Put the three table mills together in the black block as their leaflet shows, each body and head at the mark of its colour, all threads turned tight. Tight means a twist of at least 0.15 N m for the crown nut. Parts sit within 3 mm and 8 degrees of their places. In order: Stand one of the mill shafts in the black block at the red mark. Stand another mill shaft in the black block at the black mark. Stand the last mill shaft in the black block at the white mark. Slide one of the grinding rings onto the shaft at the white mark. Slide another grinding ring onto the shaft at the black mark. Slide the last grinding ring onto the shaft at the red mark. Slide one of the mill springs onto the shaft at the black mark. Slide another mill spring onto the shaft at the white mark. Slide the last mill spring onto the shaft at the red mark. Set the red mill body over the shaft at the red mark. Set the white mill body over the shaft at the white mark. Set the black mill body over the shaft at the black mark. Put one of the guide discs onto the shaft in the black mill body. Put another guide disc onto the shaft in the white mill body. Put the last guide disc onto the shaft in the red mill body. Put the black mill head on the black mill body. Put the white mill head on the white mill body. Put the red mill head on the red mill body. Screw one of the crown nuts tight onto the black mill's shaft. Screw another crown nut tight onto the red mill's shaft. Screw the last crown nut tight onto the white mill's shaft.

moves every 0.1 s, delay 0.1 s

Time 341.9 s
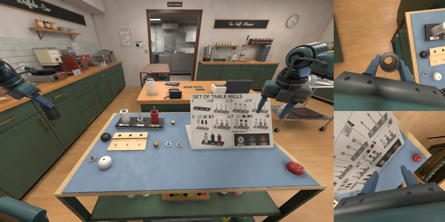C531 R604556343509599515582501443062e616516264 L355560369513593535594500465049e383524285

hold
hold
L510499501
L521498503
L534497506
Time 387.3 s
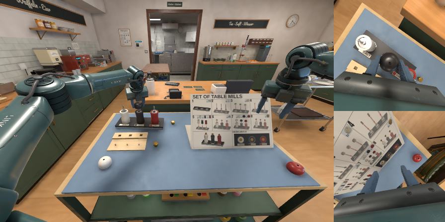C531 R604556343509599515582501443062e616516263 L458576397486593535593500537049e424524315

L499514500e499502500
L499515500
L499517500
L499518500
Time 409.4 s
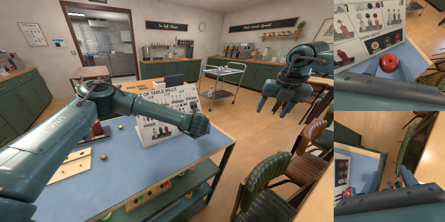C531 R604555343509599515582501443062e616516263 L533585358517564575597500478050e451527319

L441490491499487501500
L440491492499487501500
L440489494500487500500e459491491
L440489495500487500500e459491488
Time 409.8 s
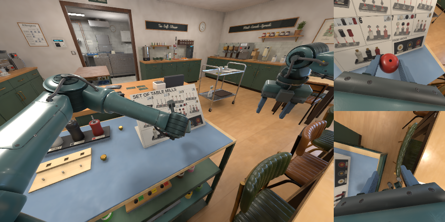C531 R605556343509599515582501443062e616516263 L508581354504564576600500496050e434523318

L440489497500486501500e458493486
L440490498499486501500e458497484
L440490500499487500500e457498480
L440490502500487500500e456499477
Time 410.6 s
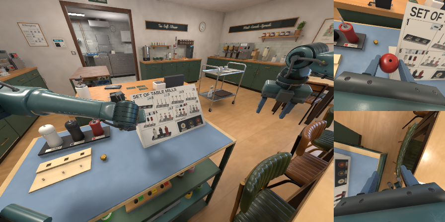C531 R604556343509599515582501443062e616516263 L457572354475564572595500533050e398521301

L442490506500488500500e469507469
L442491506500488500500e473510470
L442494506500487500500e478511473
L445496505500488501500
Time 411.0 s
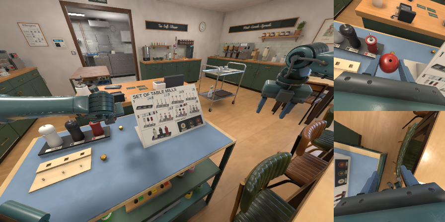C531 R604556343509599515582501443062e616516263 L432568356463565567587500549050e385525288

L457501504500491501500
L471506503500493500500
L486505501
hold
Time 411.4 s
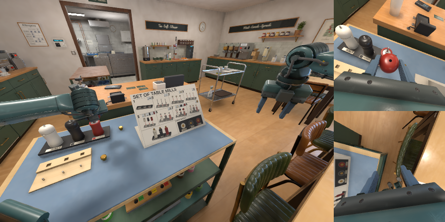C531 R604556343509599515582501443062e616516263 L414568358454565560579500561050e379530280

hold
hold
L495500507
L489501514501500501500
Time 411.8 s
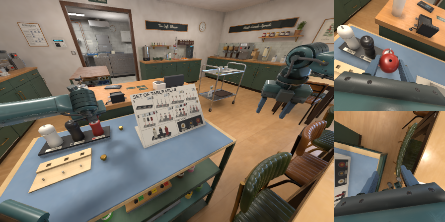C531 R604556343509599515582501443062e616516263 L413568358453565560579500562050e378530280

L485502520
L484502522
L485500520
L488501516
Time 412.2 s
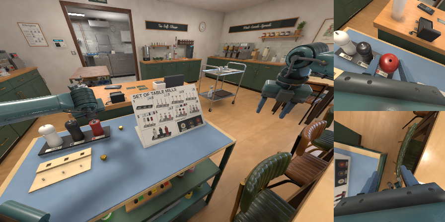C531 R604556343509599515582501443062e616516263 L407569366452564560579500562050e379531280

L493505509501500501500
L497510503
L500510500
L500508500
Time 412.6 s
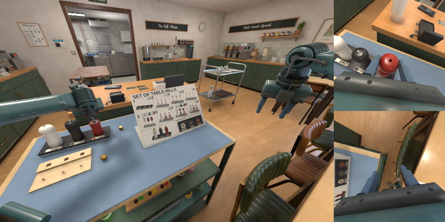C531 R604556343509599515582501443062e616516263 L403571370452563561579501562050e379531281

L500507500
L500506500
L500503500
hold
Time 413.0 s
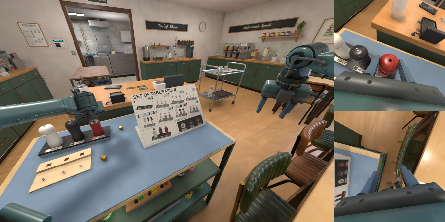C531 R604556343509599515582501443062e616516263 L403574370452563561579501562050e379532282

hold
L500508500
L500515500
L500516500
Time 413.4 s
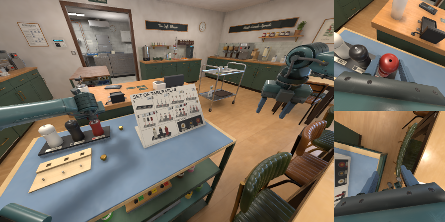C531 R604556344509599515582501443062e616516263 L403576370452563561579501562050e379532282

L499518499
hold
hold
L501499500
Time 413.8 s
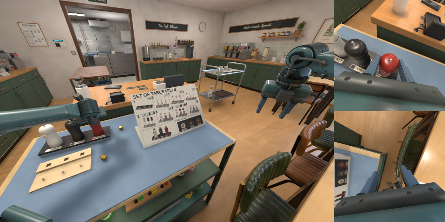C531 R605556343509599514582501443062e616516263 L403581370452563561579501562050e380533282

hold
L500500500500500500514
hold
hold
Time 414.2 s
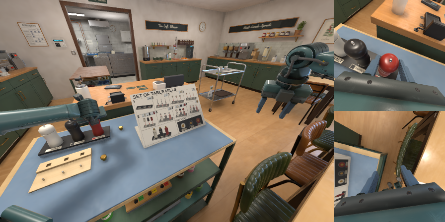C531 R604556343509599515582501443062e616516263 L403581370452563561579501562052e380533282

hold
L501499499
L504495495498500499500
L510490488496500497500
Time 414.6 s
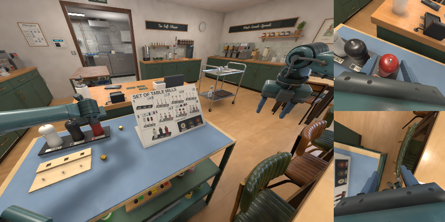C531 R604556343509599515582501443062e616516263 L403581370452563561579501562064e379533282

L517484479492500493500e498492495
L522480471488500490497
L525480466486500489500
L526484464485500489500
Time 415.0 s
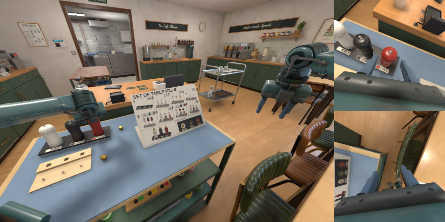C531 R604556344509599515582501443062e616516263 L410575362458573554579500562060e379531280

L525490464485500489500
L525497463485500489492
L524509461485500489500
L521520462485500488495
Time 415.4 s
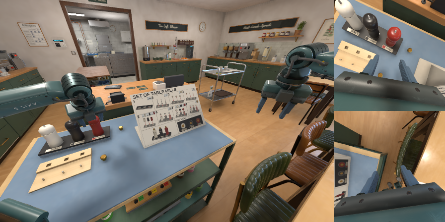C531 R604556343509599515582501443062e616516263 L420570346471589536579500562052e378529279

L517531468485500488500
L514538474485500488496
L511542481486500489500
L508542487487500489500
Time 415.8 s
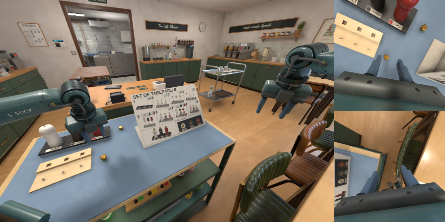C531 R604556343509599515582501443062e616516263 L428582333487598517579500561043e377533277

L504535493489500491500e501503501
L502524496493499494500
L501511499497500497500
L500504499499500499497
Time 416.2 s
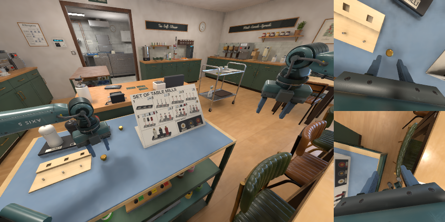C531 R604556343509599515582501443062e616516263 L430596329499600501579500562043e376534276

L500501500500500500497
hold
hold
hold
L498506502
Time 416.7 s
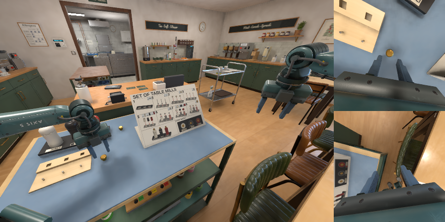C531 R604556343509599515582501443062e616516263 L430598328500600500579500562040e376535277

L496514505
L496520505
L498521503
L499517501
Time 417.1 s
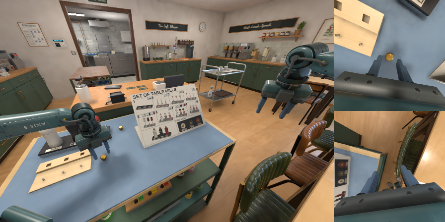C531 R604556343509599515582501443062e616516263 L429603330500600500579500562040e377535277

L499512500500500500500
hold
L500502500
hold
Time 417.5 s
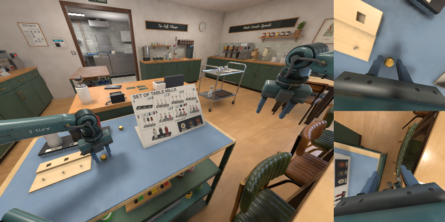C531 R604556343509599515582501443062e616516263 L429608330500600500579500562040e377536278

L500500500500500500460
hold
hold
hold
hold
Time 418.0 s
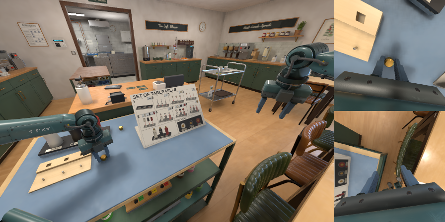C531 R604556343509599515582501443062e616516263 L429608330500600500579500562025e377536278

hold
hold
hold
L500489500
L498477501
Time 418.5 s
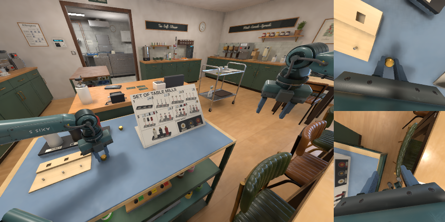C531 R604556343509599515582501443062e616516263 L429608330500600500579500562024e377536278

L492463505
L484455509
L475454514
L468459519
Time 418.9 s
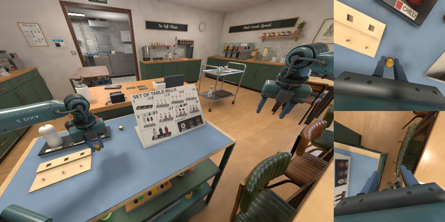C531 R604556343509599515582501443062e616516263 L424592333500600500579500562024e376535276

L463465522
L460469524
L457473526e504490506
L455476527e505488507
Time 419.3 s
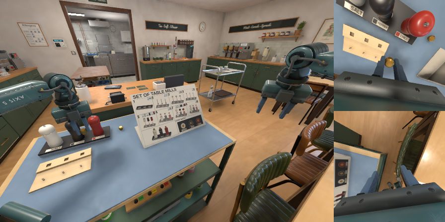C531 R604556343509599515582501443062e616516263 L408577342501600499579500562024e376533275

L454479527
L456484526
L466493521501500501500
L477501514
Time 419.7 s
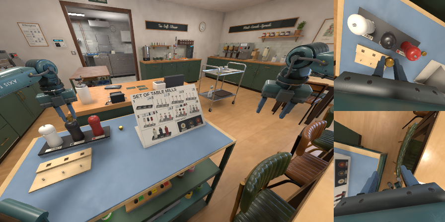C531 R605556343509599515582501443062e616516263 L389569353501600499579500562024e379529280

L488503507
L496502503
hold
hold
L496502505
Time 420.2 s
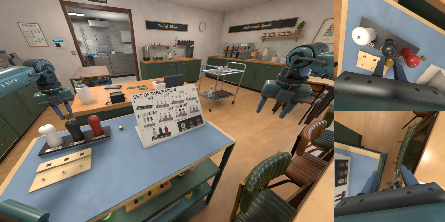C531 R604556343509599515582501443062e616516263 L385570356500600500579500562024e380528282

L492505509
L494507508
L498506503
L500505500
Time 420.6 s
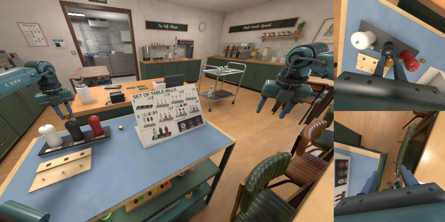C531 R604556343509599515582501443062e616516263 L383571358500600500579500562024e382528284

L500505499
L500504500
hold
hold
